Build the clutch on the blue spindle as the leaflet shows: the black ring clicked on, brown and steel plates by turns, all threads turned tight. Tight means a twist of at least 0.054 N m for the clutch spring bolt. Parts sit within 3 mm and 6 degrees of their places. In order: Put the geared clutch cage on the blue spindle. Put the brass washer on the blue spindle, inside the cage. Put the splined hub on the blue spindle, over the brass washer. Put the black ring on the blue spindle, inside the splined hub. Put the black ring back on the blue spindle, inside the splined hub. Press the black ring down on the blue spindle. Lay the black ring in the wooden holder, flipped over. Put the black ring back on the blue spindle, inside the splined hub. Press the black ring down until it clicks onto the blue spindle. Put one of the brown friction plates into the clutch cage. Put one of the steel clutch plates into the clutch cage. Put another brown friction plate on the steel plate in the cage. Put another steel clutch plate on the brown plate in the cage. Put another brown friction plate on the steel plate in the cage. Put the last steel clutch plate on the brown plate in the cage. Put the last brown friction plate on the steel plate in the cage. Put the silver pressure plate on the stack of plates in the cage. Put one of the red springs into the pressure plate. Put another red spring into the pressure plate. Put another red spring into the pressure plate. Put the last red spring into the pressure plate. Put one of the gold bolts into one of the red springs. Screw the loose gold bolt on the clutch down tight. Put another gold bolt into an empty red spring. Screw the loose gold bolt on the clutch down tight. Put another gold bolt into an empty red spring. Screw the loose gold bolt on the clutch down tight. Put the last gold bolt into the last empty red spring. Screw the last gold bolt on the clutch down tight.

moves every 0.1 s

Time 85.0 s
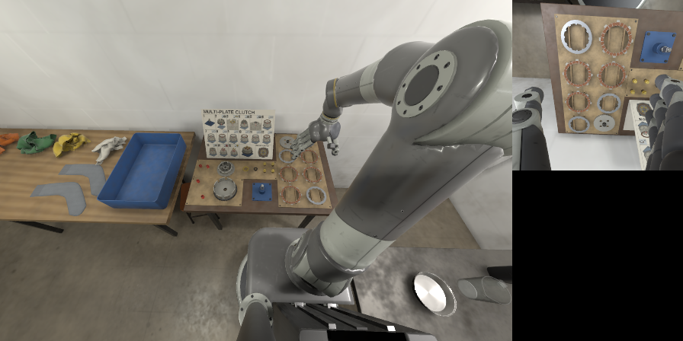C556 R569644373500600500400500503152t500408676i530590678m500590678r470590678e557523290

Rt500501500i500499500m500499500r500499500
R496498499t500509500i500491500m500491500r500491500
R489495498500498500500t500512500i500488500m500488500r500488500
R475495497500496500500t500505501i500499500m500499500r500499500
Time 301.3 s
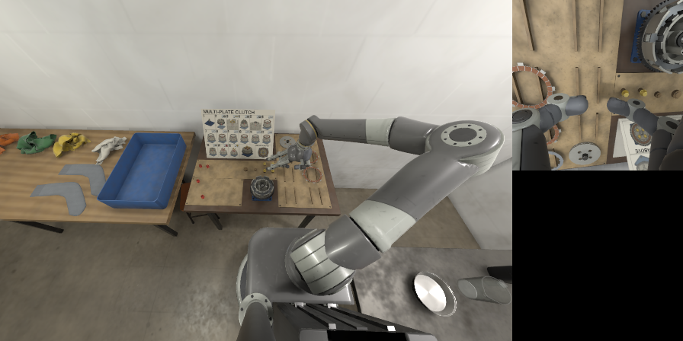C556 R554686382488599500401488505024t500475658i530625657m500523660r470625657e615570313

R550500540501499498500e503510503
R551500539501499497500e502511506
R550500540501500497500e500512510
R549504540501500497500e499515513
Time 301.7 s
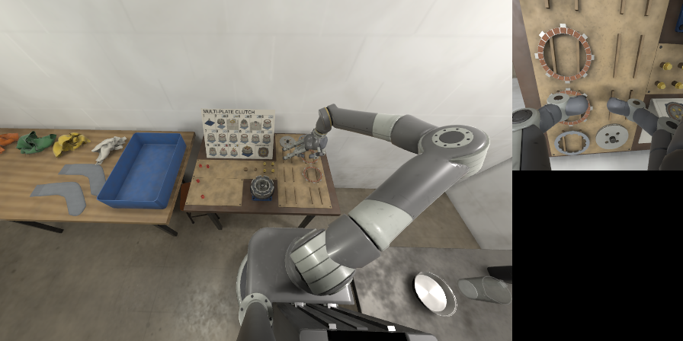C556 R577686399490600500401490504024t500475658i530625657m500523660r470625657e616576315

R549508539e498518516
R548518538500500498500e498527520
R545529536
R535537528501500498500
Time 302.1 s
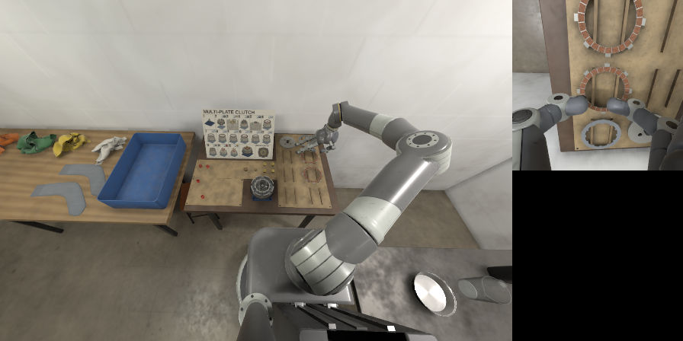C556 R598696415492600499400492503024t500475658i530625657m500523660r470625657e615588324

R524538519
R512528510
R504517504
R500508501
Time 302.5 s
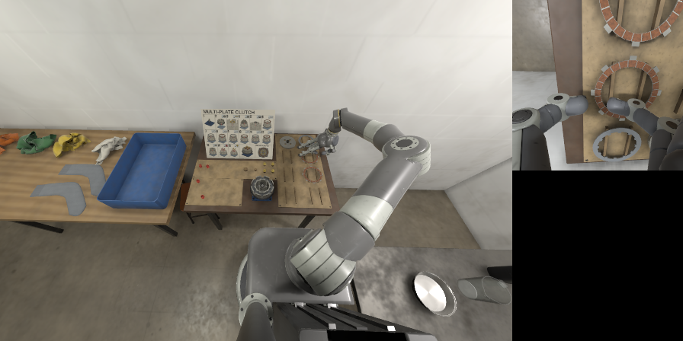C556 R603707419493600500400493503024t500475658i530625657m500523660r470625657e614598329

hold
hold
R499500500
hold
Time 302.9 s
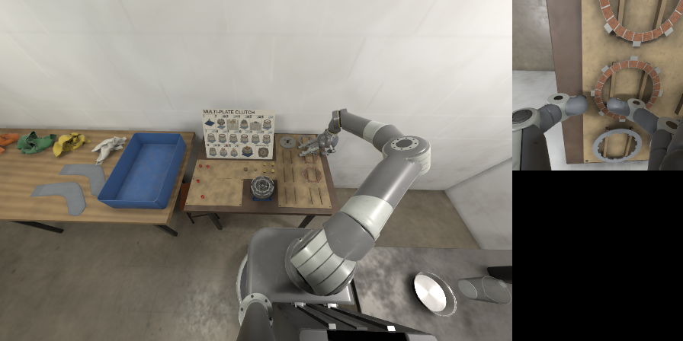C556 R603707419493600500400493503024t500475658i530625657m500523660r470625657e614598329

hold
hold
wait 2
R499506500
R499512500500499500500e501511502
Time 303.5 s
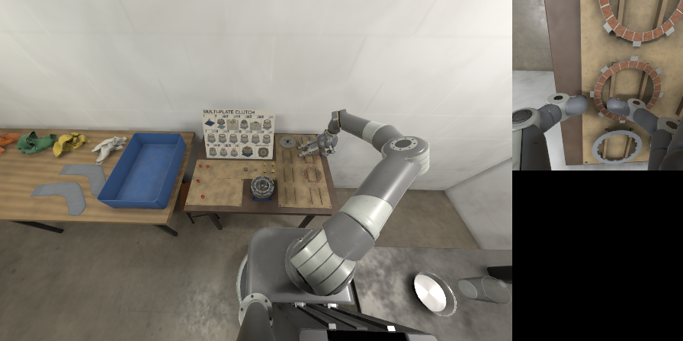C556 R602709419493600500400493503024t500475658i530625657m500523660r470625657e614599329

R500514500
R500513500
R500509500
R500505500
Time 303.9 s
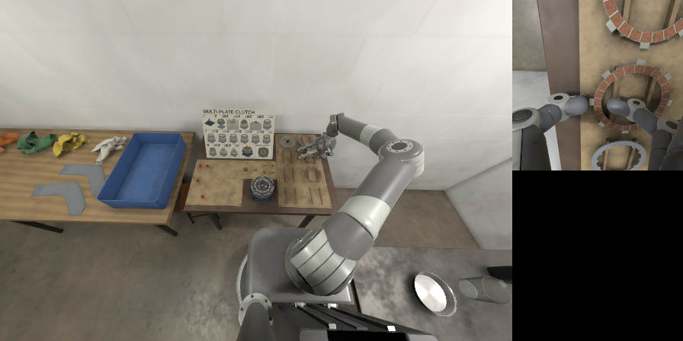C556 R602714419493600500400493502024t500475658i530625657m500523660r470625657e614603330

hold
hold
R500501500t500504500m500495500
hold
Rm500495500
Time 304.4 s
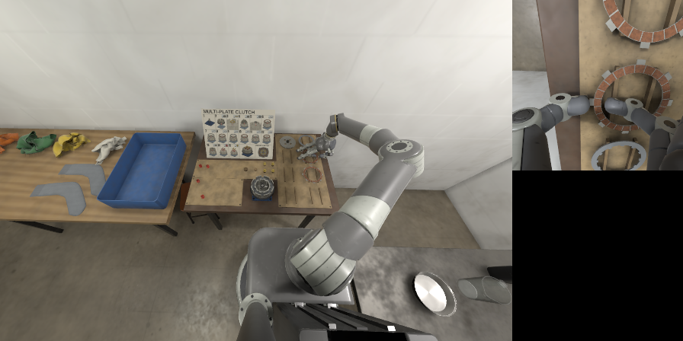C556 R602714419493600500400493502018t500478658i530625657m500519660r470625657e614603330

Rt500504499m500495500
Rm500495500
Rt500504499m500495500
Rt500504500m500499500
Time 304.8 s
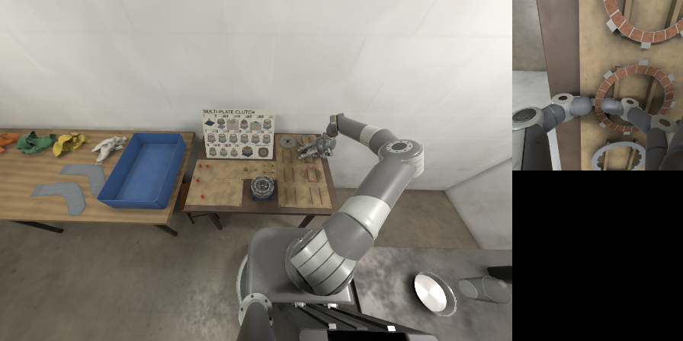C556 R602714419493600500400493502010t500481658i530625657m500514660r470625657e614603330

Rt500500499i500499501m500498499
Rt500500499i500493506m500497498r500496503
Rr500493506
R500496500t500502499i500492506m500496498r500493506
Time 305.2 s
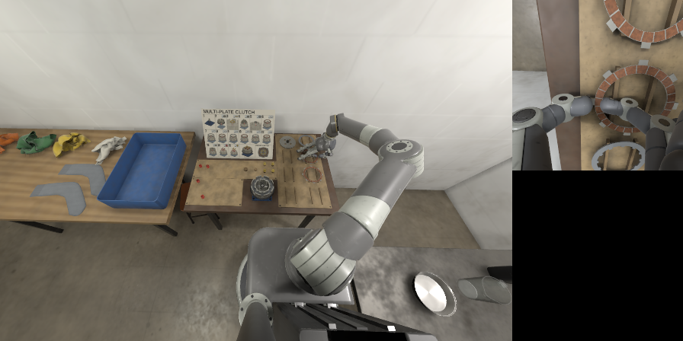C556 R602714419493600500400493502009t500481657i530619662m500513660r470620661e614603330

R500489500i500492506r500492506
R498477499i500492506
R495464496i500492505r500495503
R487454490i500494504r500495504e503468487
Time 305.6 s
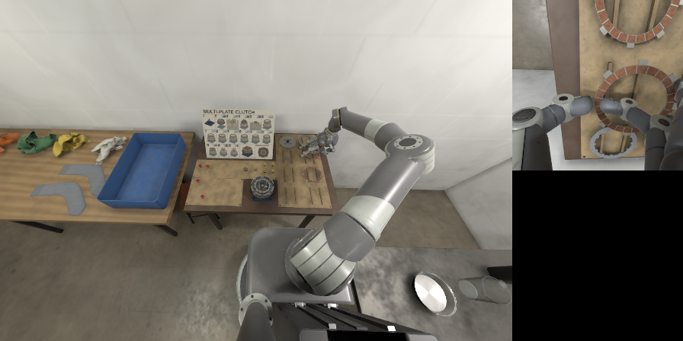C556 R601702418493600501400493502009t500481657i530609669m500513660r470612667e614596328

R477451482i500495503r500494504e503463482
R467455474e502461479
R457463466499500501500r500500499
R452475462r500499501
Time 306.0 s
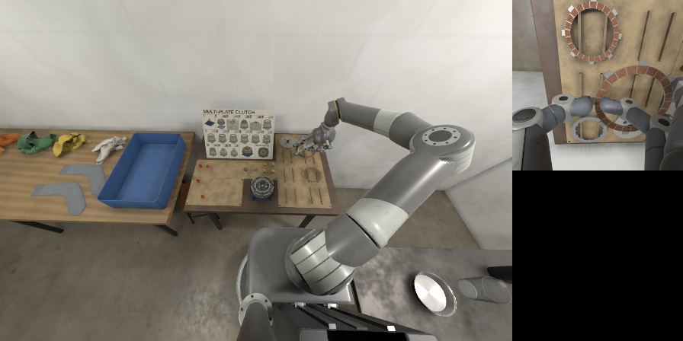C556 R585684406493600501400493502009t500482657i530608670m500513660r470609669e615579319

R450488461499501502500r500496502
R450497461e500485487
R450500461m500496498r500498501e499489491
R450500460499500502500r500497502e497489494
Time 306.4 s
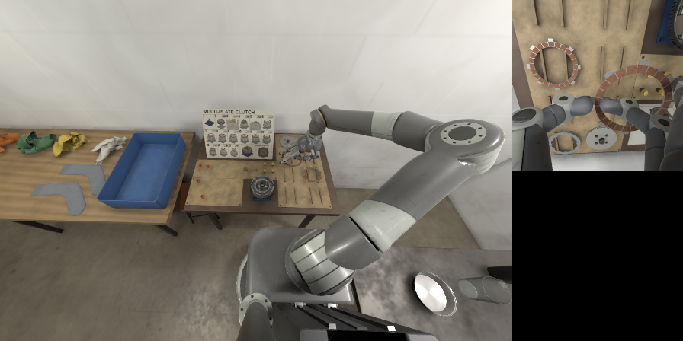C556 R563682388492600501400492504009t500481657i530607670m500513660r470608669e614570313

R450499461e495488496
R450500461e493490500
R450500461
R452500462499500502500
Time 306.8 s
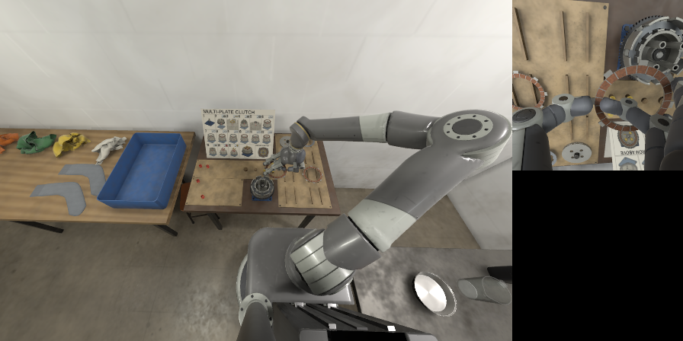C556 R541682371491600501400491504009t500481657i530607670m500513660r470608670e610564313

R456500465
R464501472e491497508
R475503480e494501508
R486505488
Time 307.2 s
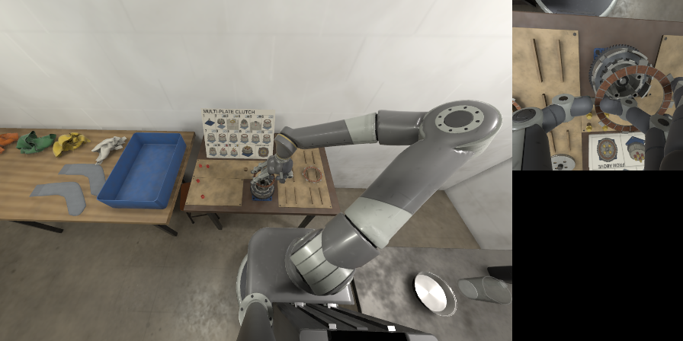C556 R527683360490600500401490504009t500481657i530607670m500513660r470608670e606561316

R494509495
R498509499
R500504501500500501500
hold
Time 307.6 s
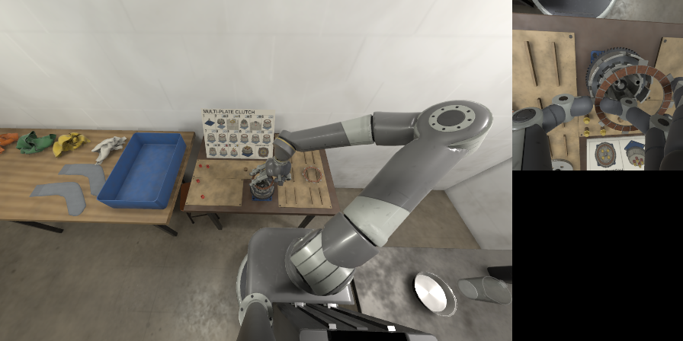C556 R526685359490599500401490504009t500481657i530607670m500513660r470608670e605563318

hold
hold
hold
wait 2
R501500500
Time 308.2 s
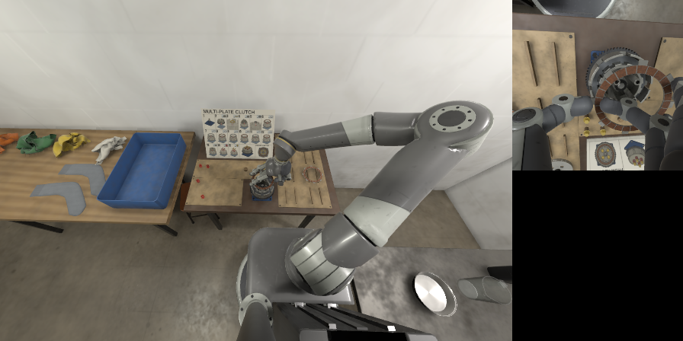C556 R526685359490599500401490504009t500481657i530607670m500513660r470608670e605563318

hold
hold
hold
R500505500501498500500
R500511500502497500500
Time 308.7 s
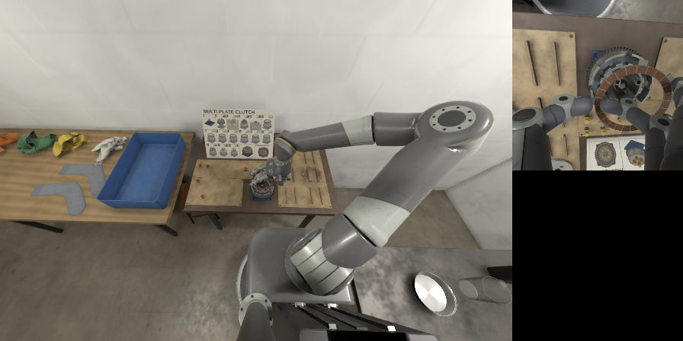C556 R526686359490599501401489502009t500481657i530607670m500513660r470608670e605563318

R500515499502498500500
R500517499
R500516500
R500513501
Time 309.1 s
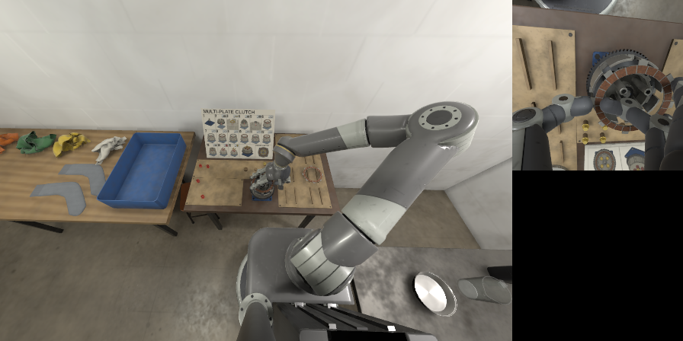C556 R526693359490599502401490501009t500481657i530607670m500513660r470608670e604566322

R500509500
R500506500e502506504
R500503500
R500502500
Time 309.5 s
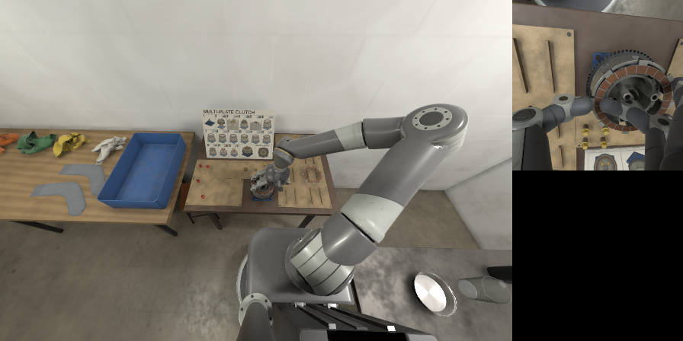C556 R526697359489599502401489501009t500481657i530607670m500513660r470608670e604569324

hold
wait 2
Rt500501500r500498501
Ri500499500m500499499r500499500
Rt500499500i500500501m500501500r500500501
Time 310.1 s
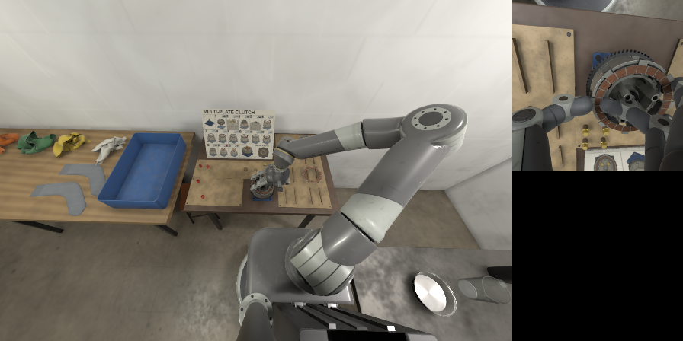C556 R526697359489599502401489501009t500481657i530607670m500513660r470608669e604569324

Rt500498500i500501500m500503500r500500501
Rt500496500i500499500m500504500r500499501
Rt500495500i500500499m500505500
Rt500495500i500503498m500507500r500507494
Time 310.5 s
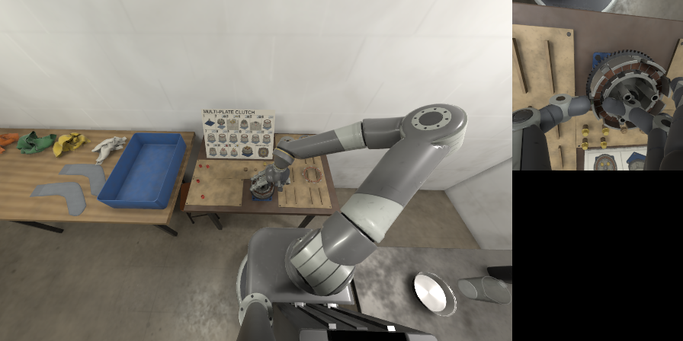C556 R526697359489599502401489500017t500477657i530608669m500518660r470606672e604569324

Rt500497500i500513491r500512491
Ri500514490r500521483
Ri500511491r500515488
R500499500i500506495r500510492
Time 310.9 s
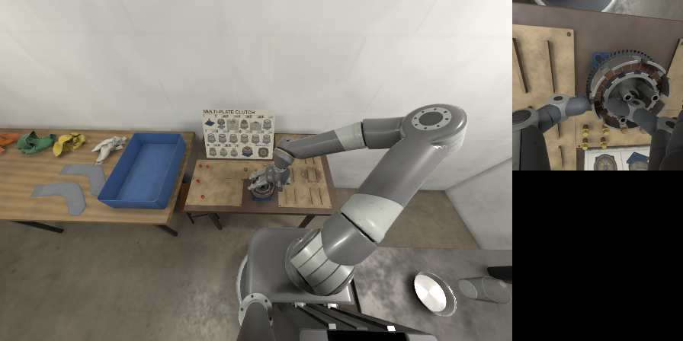C556 R526697359489599502401489501024t500475657i530622660m500522660r470620661e604569324

R500493500t500500501i500503497r500503497
R500486500i500502498r500505496
R502479501
R505477505500502500500i500501499
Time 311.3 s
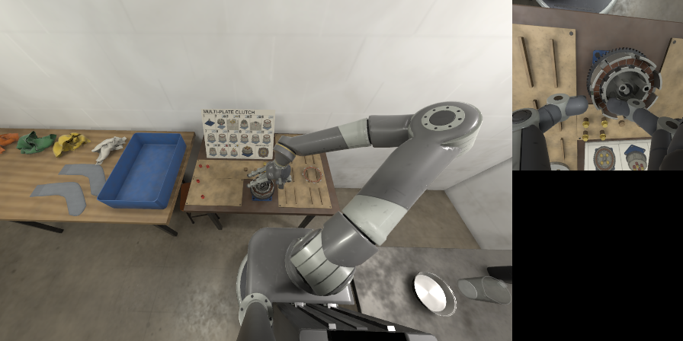C556 R527690360489599503401489501024t500475658i530624657m500522660r470622659e605565321

R512485514499507499500
R520494526499511499500e506503496
R529499538499517499500e508508498
R537500546500522499500e505509501
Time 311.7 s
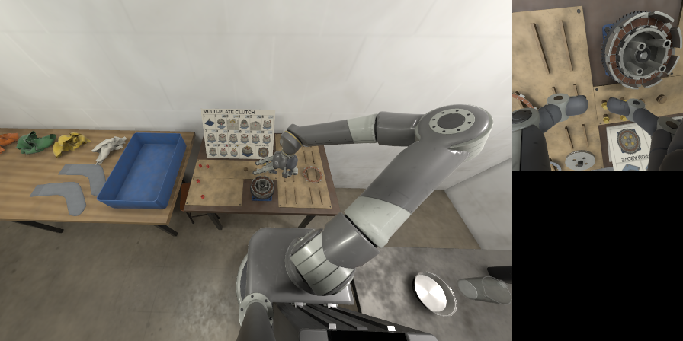C556 R537687373492600503403491522024t500475658i530624657m500522660r470623658e607565318

R540500550500527498500e502508504
R541500551499532498500e499508509
R541500552499534498500e496510513
R541500552499535498500e494512516
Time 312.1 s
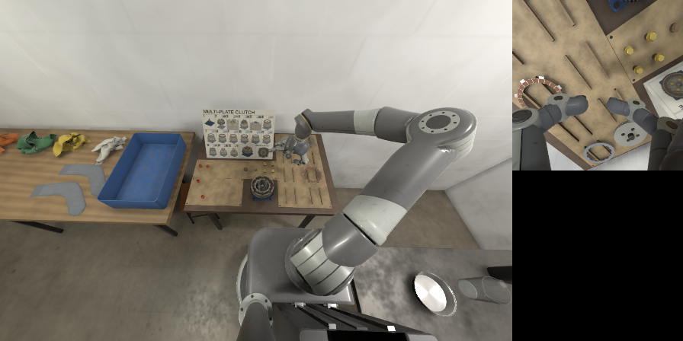C556 R555687396496600504425494566024t500475658i530624657m500522660r470623658e607569321

R541501551498536498500e493514518
R541501552498536498500e491517521
R541503553499534498500e489521523
R540506552499531499500e487526526
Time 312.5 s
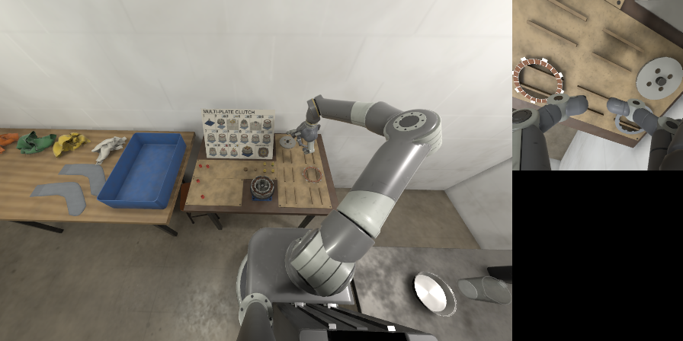C556 R574688419499600501469498595024t500475658i530624657m500522660r470623658e604577330

R537515547499526499500e487533527
R534525543500521499500e486539527
R528533536500516499500e485542524
R522537528500511499500e485542520
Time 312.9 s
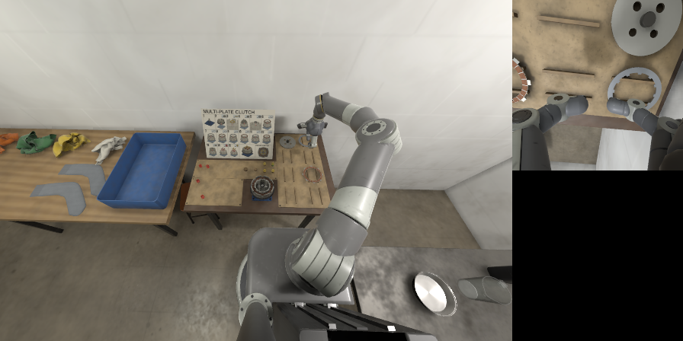C556 R588699436499600499499501600024t500475658i530624657m500522660r470623658e597594343

R513531517501506499500
R505521507501502499500
R501510502
R500504501501500499500
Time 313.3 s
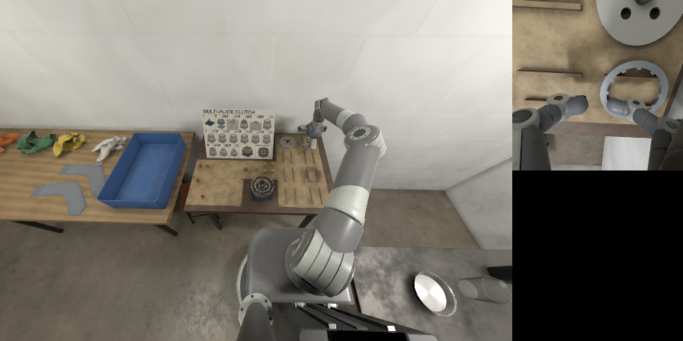C556 R591707439500600499503501600024t500475658i530624657m500522660r470623658e593604347

hold
hold
R499503500t500499500m500502500
R499507501t500490500m500510500
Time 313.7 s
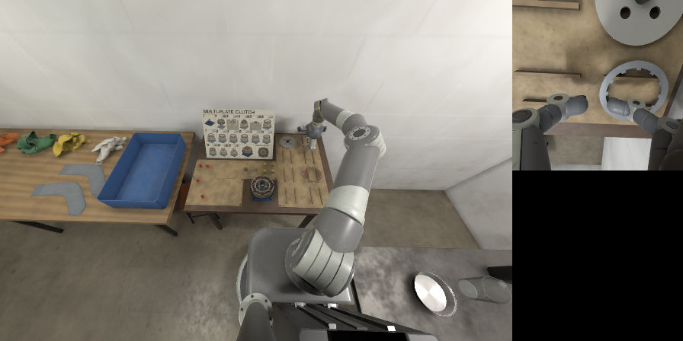C556 R590708439500600500503500600025t500475658i530624657m500523660r470623658e593604347

R499510501
R499511500t500492500
R499510500
R500508500
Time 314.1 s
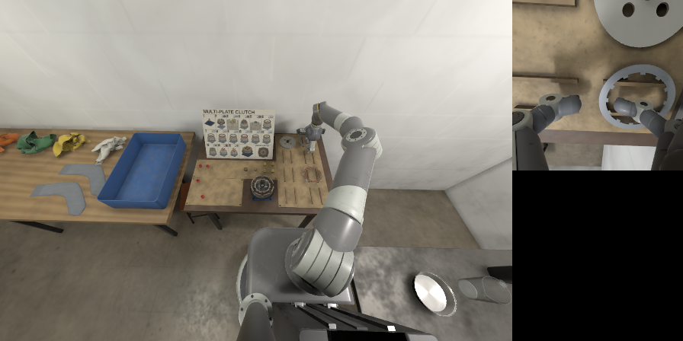C556 R590713440500600500503500600043t500466658i530624657m500532660r470623658e593607348

R500506500
R500504500
hold
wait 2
Rt500502500m500495500r500501499
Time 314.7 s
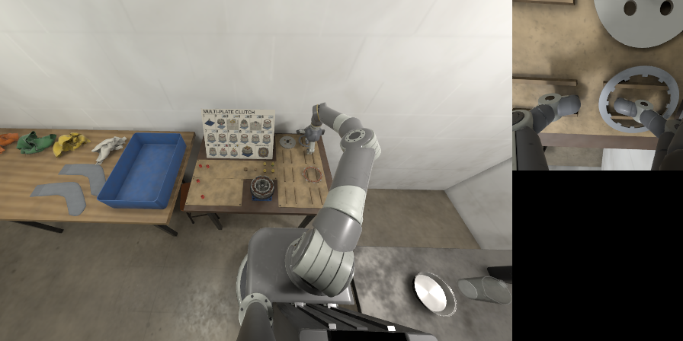C556 R590714440500600500503500600044t500465658i530624657m500532660r470623658e592609348

hold
Rt500504500m500495500
Rt500506500m500495500r500502498
Rm500495500
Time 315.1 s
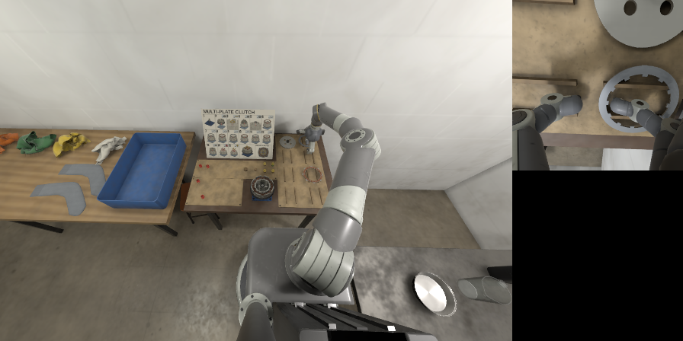C556 R590714440500600500503500600035t500469658i530624657m500527660r470622659e592609348

Rt500504500m500495500
Rt500503500m500495500
Rt500503500m500495500
Rt500504500m500495500
